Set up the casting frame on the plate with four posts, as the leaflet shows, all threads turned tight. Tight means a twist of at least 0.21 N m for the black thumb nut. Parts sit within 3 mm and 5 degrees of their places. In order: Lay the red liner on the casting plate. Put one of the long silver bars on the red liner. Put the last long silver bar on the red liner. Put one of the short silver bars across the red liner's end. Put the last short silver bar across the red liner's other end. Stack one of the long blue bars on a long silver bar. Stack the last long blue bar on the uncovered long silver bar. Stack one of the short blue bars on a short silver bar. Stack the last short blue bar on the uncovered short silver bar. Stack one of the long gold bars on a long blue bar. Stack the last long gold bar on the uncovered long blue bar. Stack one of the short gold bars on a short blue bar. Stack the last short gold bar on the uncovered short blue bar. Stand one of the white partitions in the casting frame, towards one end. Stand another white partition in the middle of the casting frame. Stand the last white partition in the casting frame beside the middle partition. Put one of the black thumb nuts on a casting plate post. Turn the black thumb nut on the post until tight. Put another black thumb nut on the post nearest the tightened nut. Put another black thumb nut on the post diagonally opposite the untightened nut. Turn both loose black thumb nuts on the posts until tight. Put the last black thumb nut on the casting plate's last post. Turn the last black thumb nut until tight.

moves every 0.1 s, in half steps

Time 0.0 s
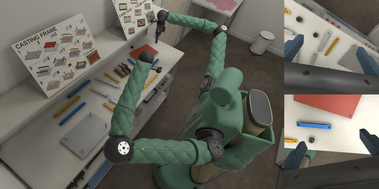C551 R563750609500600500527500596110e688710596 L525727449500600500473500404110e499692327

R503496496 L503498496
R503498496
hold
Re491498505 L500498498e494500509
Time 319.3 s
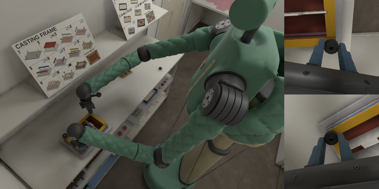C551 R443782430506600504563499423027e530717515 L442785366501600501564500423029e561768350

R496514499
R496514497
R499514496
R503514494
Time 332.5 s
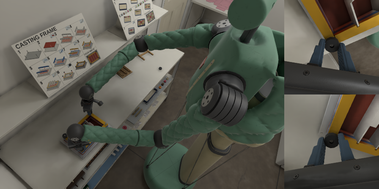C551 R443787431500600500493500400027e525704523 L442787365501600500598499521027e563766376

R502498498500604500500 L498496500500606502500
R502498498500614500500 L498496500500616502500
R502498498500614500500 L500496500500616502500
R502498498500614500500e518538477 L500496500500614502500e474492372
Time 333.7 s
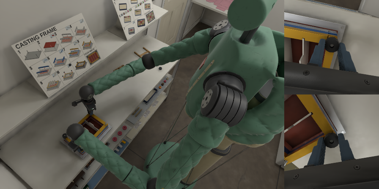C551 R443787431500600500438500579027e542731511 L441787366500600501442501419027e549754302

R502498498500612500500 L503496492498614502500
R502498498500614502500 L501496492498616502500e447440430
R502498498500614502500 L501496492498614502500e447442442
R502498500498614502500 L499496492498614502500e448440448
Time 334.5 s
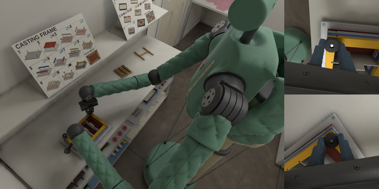C551 R443787431500600501590499544027e555749488 L442787366501600501433500574027e531730276

R500498498500614502500 L497496491497616504500e459448477
R502498498500614502500 L497496493497614504500e461452481
R502498498498614502500 L495496493500614502500
R500498498498612502500e517512414 L495496493500612502500
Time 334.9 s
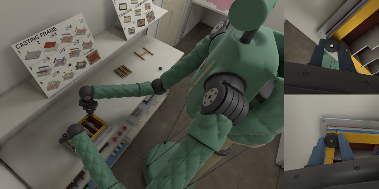C551 R443787431500600501596500471027e561754470 L442787366501600501502499600027e524719270

R502498498498580502500 L497496495499580504500
R502498498500534502500 L497496495497534504500
hold
hold
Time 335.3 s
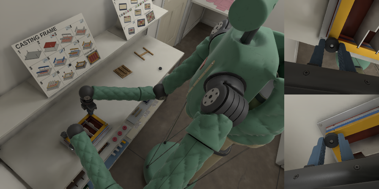C551 R443787431500600500572500431027e564755463 L442787366501600501546499589027e521715269

R502498498498500500512 L497496495500500502512
hold
hold
hold
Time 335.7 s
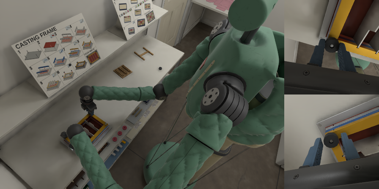C551 R443787431501600500572500431039e564755463 L442787366501600501546498589027e521715269

hold
hold
R502496502500486502500 L502496502498488502500
R504496503500444502500 L504496503498446502500
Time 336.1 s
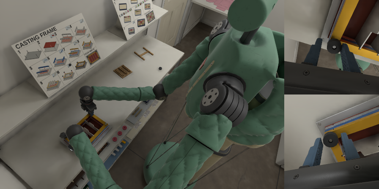C551 R443787430500600500575500434039e564755463 L441787365501600500543499590039e521715269

R504496503500406500500e465480571 L504496503500406500500
R502496502500390500500 L504496503500390500500e525550529
R501496504500388500500 L502498502498388500500
R502496502498386500500 L504498503498388500500
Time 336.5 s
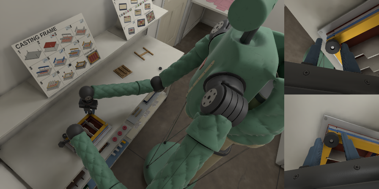C551 R443787430500600501600500494039e559752480 L441787365501600501478500598039e527724273

R500496500498386500500 L502498498498388500500e530552540
R502496500498388500500 L502498498500390502500
R502496500500386498500e455456561 L504498503500388502500
R502496500498386498500 L504496503498386500500
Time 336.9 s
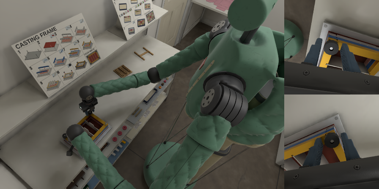C551 R443788430500600501563500578039e552745495 L441787365500600501408500540039e535735280

R502496502498386500500 L504496503498386500500e533562567
R502496502498388500500 L502496502498388500500
R502494502500386500500 L504498503500386500500
R502494500498388500500 L502498500498388500500
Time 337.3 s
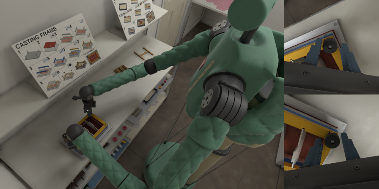C551 R443788430500600500493500600039e545735506 L441787365500600501406501466039e544748293

R502496500498390500500 L502498500498388500500e531556591
R502496500500388500500 L502496502498388502500
R502496502500390498500e459448525 L504498503498390500500
R502496502500388498500 L502496502498388500500
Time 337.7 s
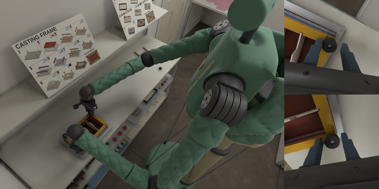C551 R443787430500600500415500552039e538725515 L441787365501600501473501404039e553760312

R502496502498390500500 L502496502498390502500
R502496500498386500500 L501496504498388502500
R502496500500388500500 L504496503498390500500
R502496500500388500500 L502496502498388500500
